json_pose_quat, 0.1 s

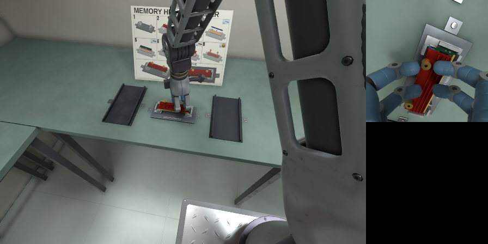R 713 293 39, 0 0 -100, -92 -39 0, 17, tips 19 -16 130, 18 16 130, -18 15 130, -18 -15 130. Camera 272 203 546, 58 10 -81, 17 -98 0
{"arm": {"position": [0.713, 0.293, 0.039], "rotation": [0.002, 0.834, -0.553, 0.000], "gripper": 0.017, "thumb": [0.019, -0.016, 0.130], "index": [0.018, 0.016, 0.130], "middle": [-0.018, 0.015, 0.130], "ring": [-0.018, -0.015, 0.130]}}

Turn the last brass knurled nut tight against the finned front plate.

{"arm": {"position": [0.713, 0.293, 0.038], "rotation": [0.002, 0.834, -0.552, 0.000], "thumb": [0.019, -0.017, 0.130], "index": [0.018, 0.017, 0.130], "middle": [-0.018, 0.016, 0.131], "ring": [-0.018, -0.015, 0.131]}}
